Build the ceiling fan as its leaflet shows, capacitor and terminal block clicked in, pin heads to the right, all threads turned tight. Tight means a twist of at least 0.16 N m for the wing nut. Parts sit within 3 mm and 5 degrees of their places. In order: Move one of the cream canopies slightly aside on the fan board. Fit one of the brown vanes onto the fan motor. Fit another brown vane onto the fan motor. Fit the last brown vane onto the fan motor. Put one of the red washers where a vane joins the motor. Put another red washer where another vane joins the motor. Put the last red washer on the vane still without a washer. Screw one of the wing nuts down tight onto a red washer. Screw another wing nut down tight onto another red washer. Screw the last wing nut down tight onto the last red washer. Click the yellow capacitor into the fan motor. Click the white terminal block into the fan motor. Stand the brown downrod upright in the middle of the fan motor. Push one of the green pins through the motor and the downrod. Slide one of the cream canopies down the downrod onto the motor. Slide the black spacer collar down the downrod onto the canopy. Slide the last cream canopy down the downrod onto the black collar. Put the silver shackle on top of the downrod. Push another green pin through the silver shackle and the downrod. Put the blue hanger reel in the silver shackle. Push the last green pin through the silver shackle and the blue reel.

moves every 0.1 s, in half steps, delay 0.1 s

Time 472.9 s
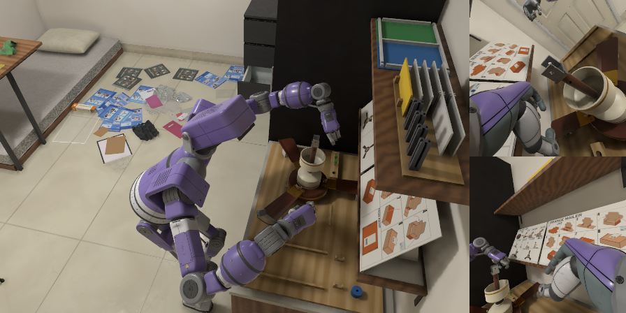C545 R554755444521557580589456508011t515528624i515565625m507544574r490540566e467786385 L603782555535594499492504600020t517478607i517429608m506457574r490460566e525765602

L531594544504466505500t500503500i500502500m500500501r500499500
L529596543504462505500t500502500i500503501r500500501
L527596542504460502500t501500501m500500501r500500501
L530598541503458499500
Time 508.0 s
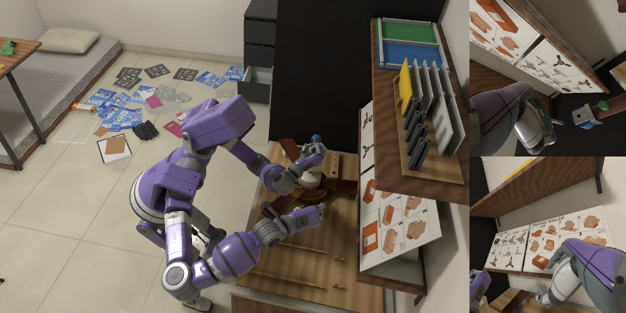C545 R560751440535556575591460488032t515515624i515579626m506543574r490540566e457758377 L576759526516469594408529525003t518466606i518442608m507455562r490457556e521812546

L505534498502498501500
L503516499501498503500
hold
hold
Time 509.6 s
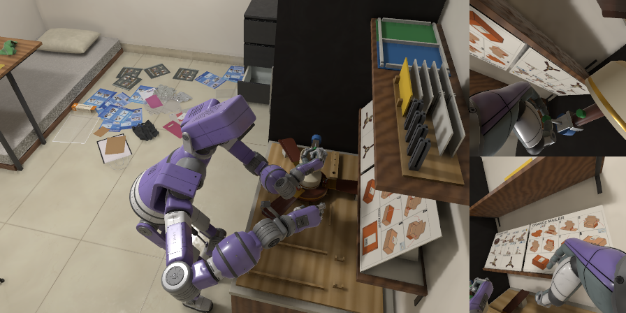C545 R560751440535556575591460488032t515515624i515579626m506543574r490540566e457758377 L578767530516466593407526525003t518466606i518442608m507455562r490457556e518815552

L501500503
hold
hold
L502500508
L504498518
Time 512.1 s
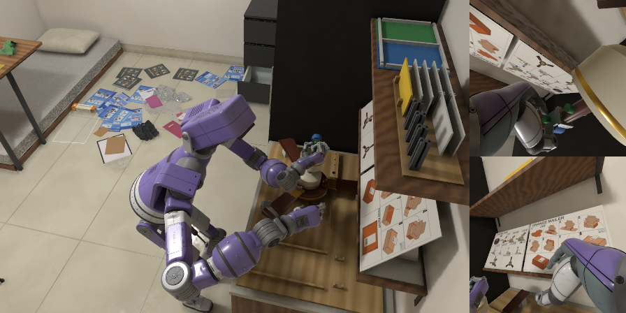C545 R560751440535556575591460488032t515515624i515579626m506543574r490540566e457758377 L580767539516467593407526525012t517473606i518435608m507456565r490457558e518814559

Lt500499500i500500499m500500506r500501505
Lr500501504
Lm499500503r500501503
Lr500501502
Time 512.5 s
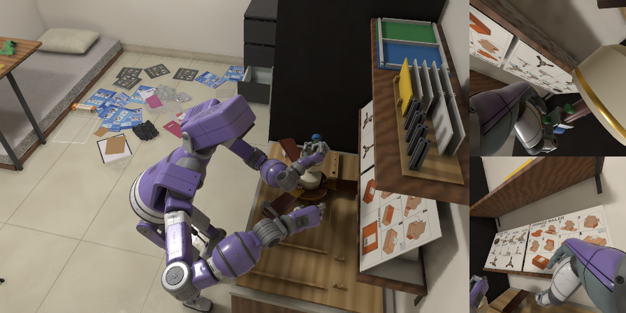C545 R560751440535556575591460488032t515515624i515579626m506543574r490540566e457758377 L580767539516467593407526525012t517472606i517434607m507456573r490459564e518814559

Lm500500501
hold
L499500490
L494500481
L491502479
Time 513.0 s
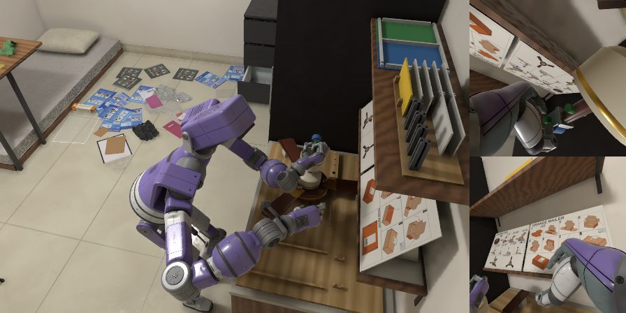C545 R560751440535556575591460488032t515515624i515579626m506543574r490540566e457758377 L580767537516467593407526525011t517472606i517434607m506456574r490460566e518814559

L489502483
L483504493
L481504501
L481504506
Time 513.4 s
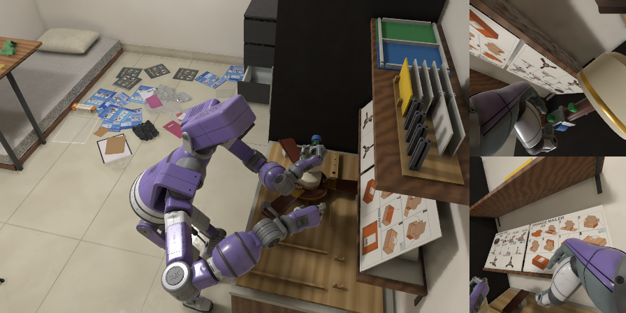C545 R561751440535556575591460488032t515515624i515579626m506543574r490540566e457758377 L577768535516467593407526525011t517472606i517434607m506456574r490460566e517815556

L484504505
hold
L497502501
hold
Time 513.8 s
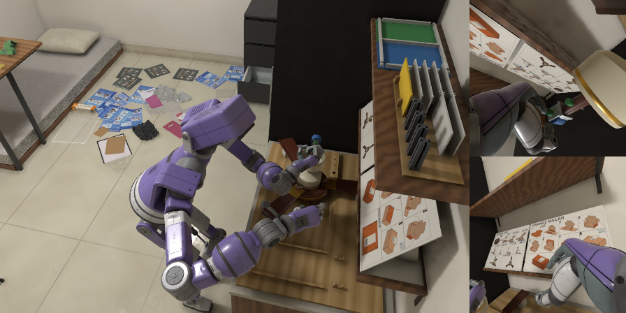C545 R560751440535556575591460488032t515515624i515579626m506543574r490540566e457758377 L574768535516467593407526525011t517472606i517434607m506456574r490460566e515816557

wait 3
L501500503
L502500505
L502500508
L501500507
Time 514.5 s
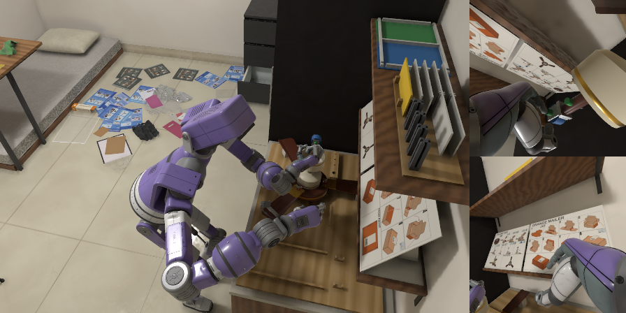C545 R560751440535556575591460488032t515515624i515579626m506543574r490540566e457758377 L575768536516466593407526525011t517472606i517434607m506456574r490460566e515816558

L500500504
hold
hold
L503500504
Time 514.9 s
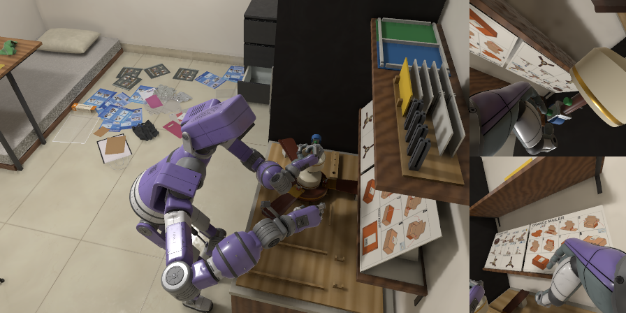C545 R560751440535556575591460488032t515515624i515579626m506543574r490540566e457758377 L575768537516466593407526525011t517472606i517434607m506456574r490460566e515816559

L503498506
L502500505
hold
Li500501501
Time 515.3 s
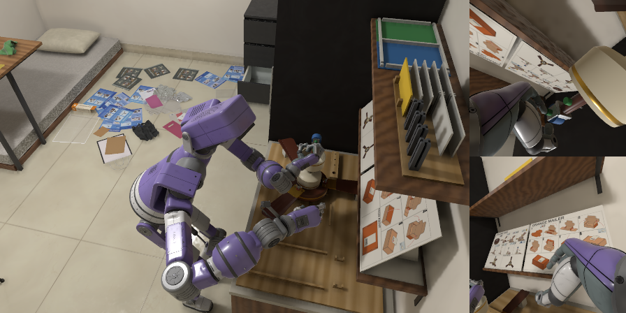C545 R560751440535556575591460488032t515515624i515579626m506543574r490540566e457758377 L575768538516466593407526525011t517472606i517434607m506456574r490460566e515816559

hold
hold
L498500495
L497500489
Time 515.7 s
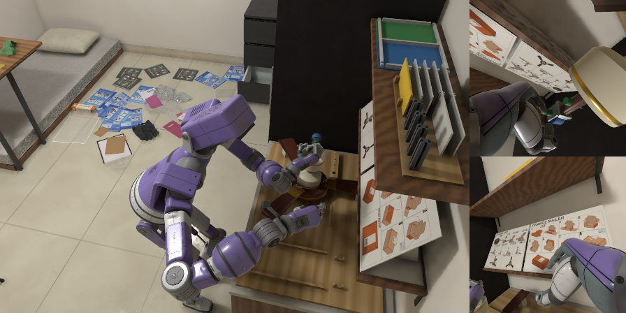C545 R560751440535556575591460488032t515515624i515579626m506543574r490540566e457758377 L575768538516466593407526525011t517472606i517435608m507456574r490460566e515816559

L493500483
L490502476
L481502467
L468500462
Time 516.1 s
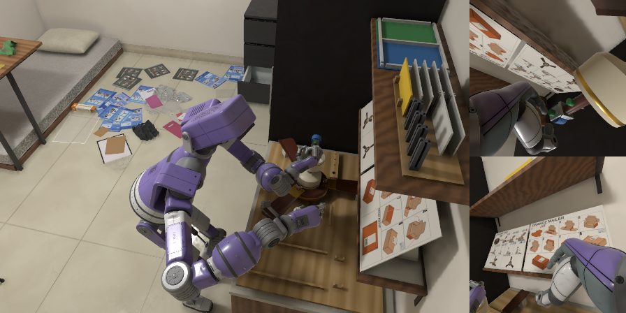C545 R560751440535556575591460488032t515515624i515579626m506543574r490540566e457758377 L573769534516466593407526525011t517472606i517435608m507456574r490460566e515817556

L447488471
L428478481
L421472491e471522478
L420470493e469522474
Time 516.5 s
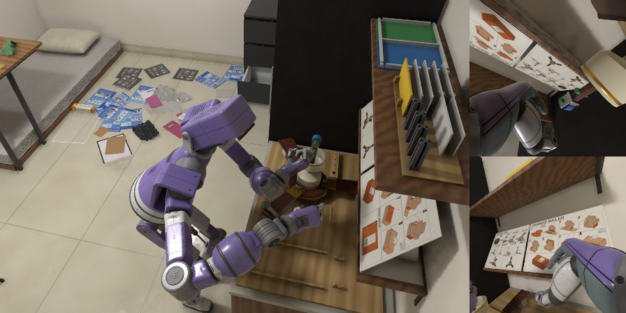C545 R560751440535556575591460488032t515515624i515579626m506543574r490540566e457758377 L561765528516467593407526526011t517472606i517435608m507456574r490460566e512819551

L419468495
L426470494
L441476495
L456482497
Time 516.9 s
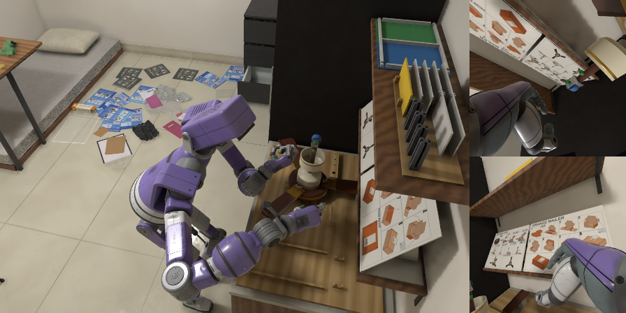C545 R560751440535556575591460488032t515515624i515579626m506543574r490540566e457758377 L544759526517467593407526526011t517472606i517435608m507456574r490460566e506823545

L476490498
hold
hold
hold
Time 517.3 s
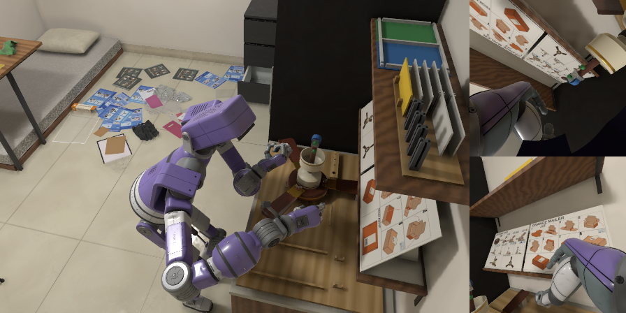C545 R560751440535556575591460488032t515515624i515579626m506543574r490540566e457758377 L540757526516467593407526525011t517472606i517435608m507456574r490460566e505824542

L524506502e513494514
L550512504e520490522
L570516506502500501500e523490524
L580520507e523490524
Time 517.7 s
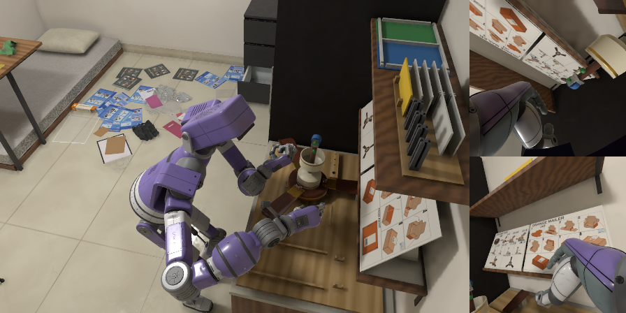C545 R560751440535556575591460487032t515515624i515579626m506543574r490540566e457758377 L547759527515466593407526525011t517472606i517435608m507456574r490460566e507822544

L587520508e523486521
L587520507e523484517
L586522506e523484512
L584520509e522486510
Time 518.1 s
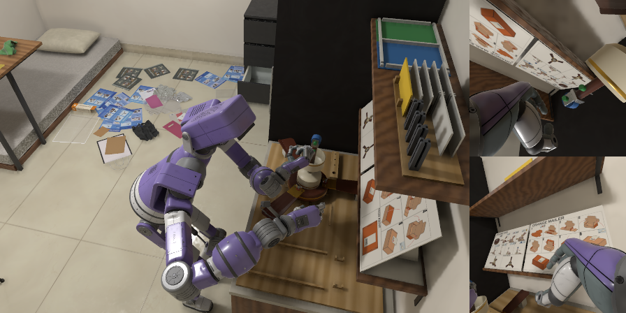C545 R560751440535556575591460487032t515515624i515579626m506543574r490540566e457758377 L565763528515466593407526525011t517472606i517435608m507456574r490460566e512819548

L565514519e516490516
L544508528
L523504529
L511500526
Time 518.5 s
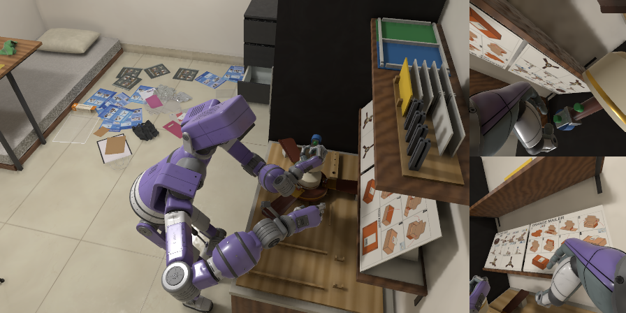C545 R561751440535556575591460487032t515515624i515579626m506543574r490540566e457758377 L578766533515466593407526525011t517472606i517435608m507456574r490460566e516817552

L506500522
L505500516
L501500510
hold
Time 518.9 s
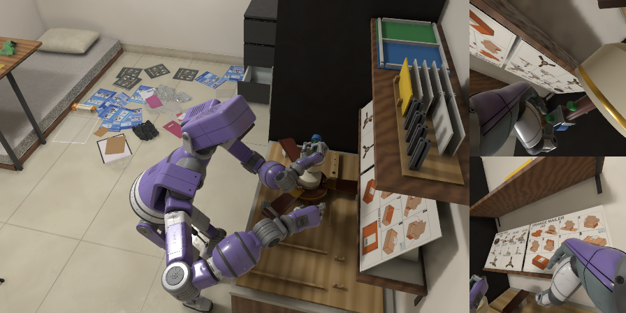C545 R560751440535556575591460488032t515515624i515579626m506543574r490540566e457758377 L579766538516466593407526525011t517472606i517435608m507456574r490460566e515817556

hold
hold
L504500497
L508500498
L508500498
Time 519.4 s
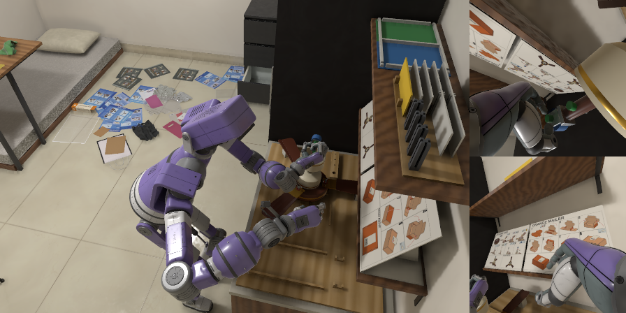C545 R560751440535556575591460488032t515515624i515579626m506543574r490540566e457758377 L580766538516466593407526526011t517472606i517435608m507456574r490460566e515817556

L508502498
hold
L503500499
hold
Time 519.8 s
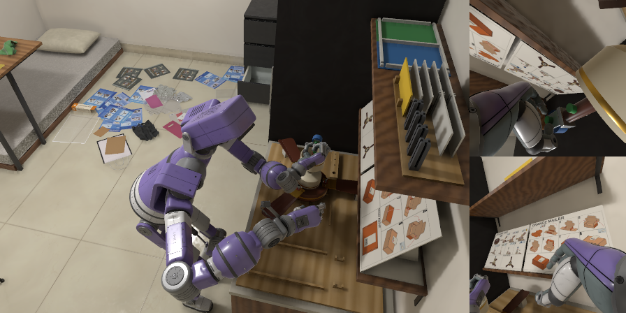C545 R560751440535556575591460488032t515515624i515579626m506543574r490540566e457758377 L581766537516466593407526525011t517472606i517435608m507456574r490460566e516817555

hold
hold
L503500499
hold
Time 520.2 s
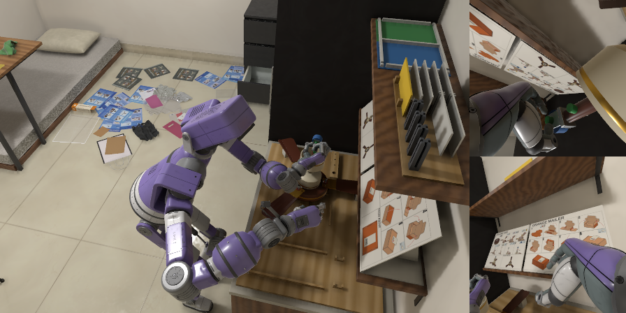C545 R560751440535556575591460488032t515515624i515579626m506543574r490540566e457758377 L581766537516466593407526526011t517472606i517435608m507456574r490460566e516816555

L504500500
L503500499
hold
hold
hold
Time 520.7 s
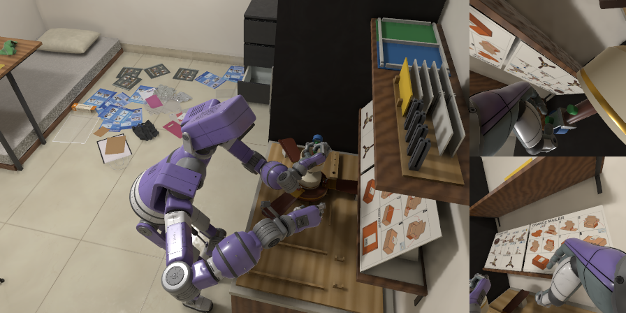C545 R560751440535556575591460488032t515515624i515579626m506543574r490540566e457758377 L582766537516466593407526526011t517472606i517435608m507456574r490460566e516816555

L503500499
hold
hold
hold
hold
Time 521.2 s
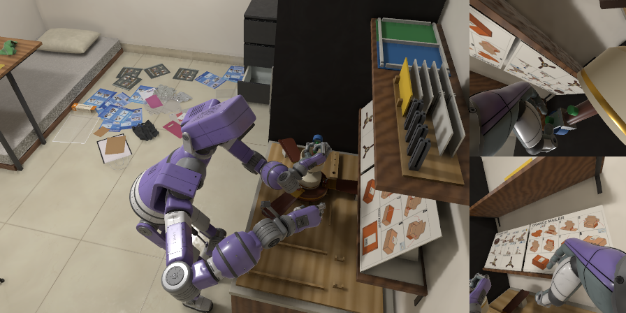C545 R560751440535556575591460488032t515515624i515579626m506543574r490540566e457758377 L582766537516466593407526526011t517472606i517435608m507456574r490460566e516816555

L497500501
L495500502
L492500502
hold
L495500502
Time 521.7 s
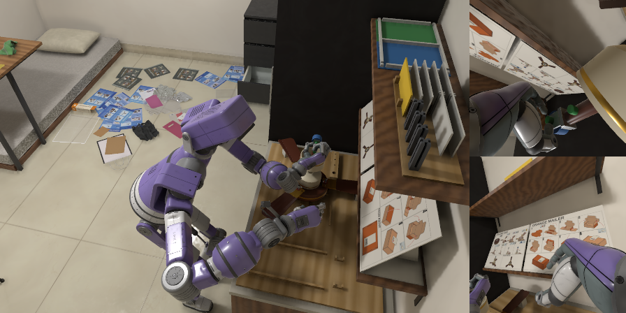C545 R560751440535556575591460488032t515515624i515579626m506543574r490540566e457758377 L581766537516466593407526526011t517472606i517435608m507456574r490460566e516817555

L495500502
L495500502
hold
hold
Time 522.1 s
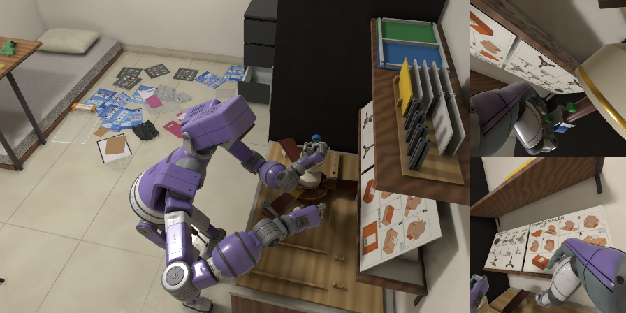C545 R560751440535556575591460488032t515515624i515579626m506543574r490540566e457758377 L580766537516466593407526526011t517472606i517435608m507456574r490460566e515817556

hold
L497500489
L495500477
L492500468
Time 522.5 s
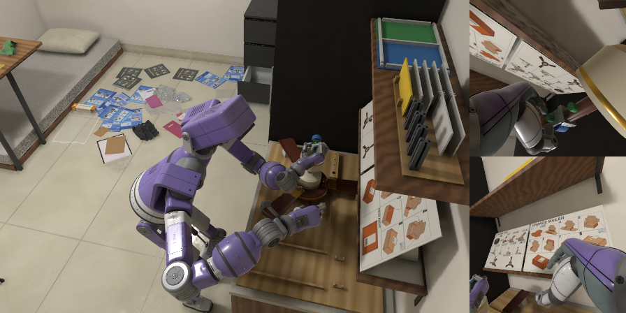C545 R560751440535556575591460488032t515515624i515579626m506543574r490540566e457758377 L579766536516466593407526526011t517472606i517435608m507456574r490460566e515817555

L489498466e503496477
L469494469e500500479
L446486473
L430480482
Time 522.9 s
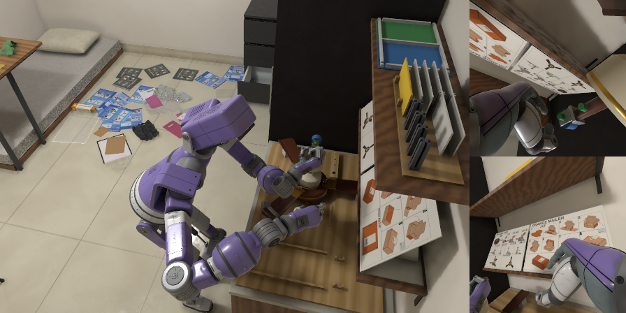C545 R561751440535556575591460488032t515515624i515579626m506543574r490540566e457758377 L575765529516466593407526526011t517472606i517435608m507456574r490460566e516817550

L421476491
L419476495
L418476496e483510486
L419476495e486508483
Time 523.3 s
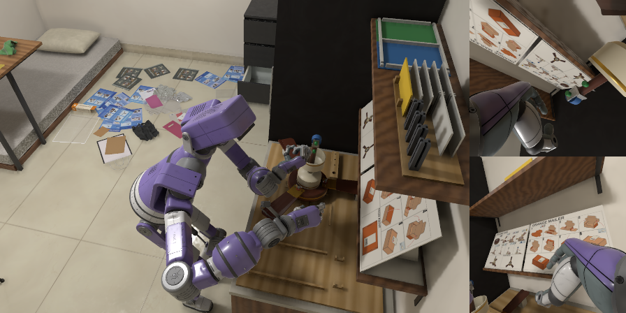C545 R560751440535556575591460488032t515515624i515579626m506543574r490540566e457758377 L557760527517466593407526526011t517472606i517435608m507456574r490460566e511820546

L425476496
L437480495
L456488497
L478494499
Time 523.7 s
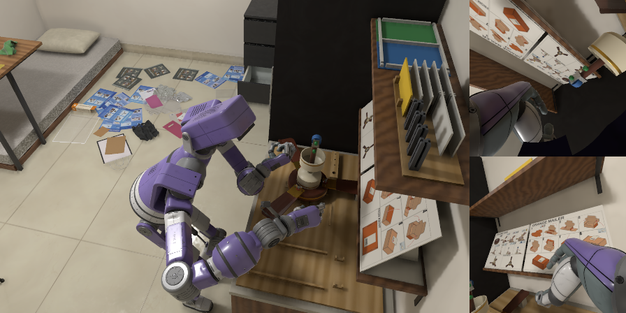C545 R560751440535556575591460488032t515515624i515579626m506543574r490540566e457758377 L543755526517466593407526526011t517472606i517435608m507456574r490460566e508822542

hold
hold
hold
hold
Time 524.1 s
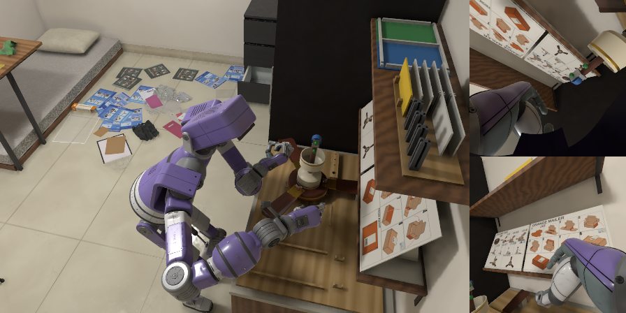C545 R561751440535556575591460488032t515515624i515579626m506543574r490540566e457758377 L541755526516466593407526526011t517472606i517435608m507456574r490460566e507822541

hold
hold
hold
hold
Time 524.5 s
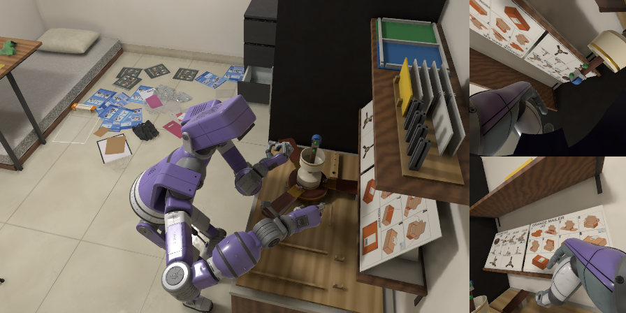C545 R560751440535556575591460488032t515515624i515579626m506543574r490540566e457758377 L541755526516466593407526526011t517472606i517435608m507456574r490460566e507822541

hold
hold
hold
hold
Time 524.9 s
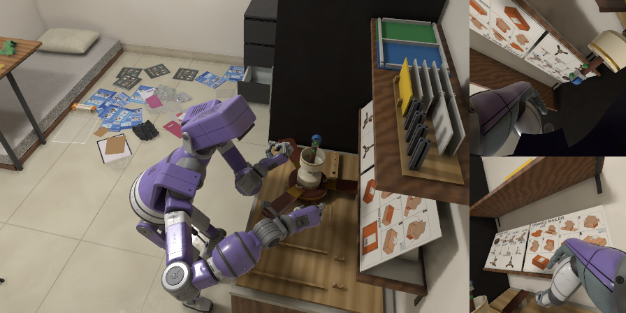C545 R560751440535556575591460488032t515515624i515579626m506543574r490540566e457758377 L541755526516466593407526526011t517472606i517435608m507456574r490460566e507822541

done
